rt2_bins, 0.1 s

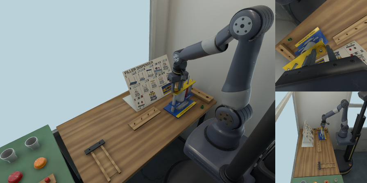R 396 -37 204, 0 0 -100, 31 95 0, 37. Base. Camera -39 610 778, 62 -49 -62, -64 -77 -3

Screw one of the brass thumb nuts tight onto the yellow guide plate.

0 128 128 129 128 128 129 196 128 128 128
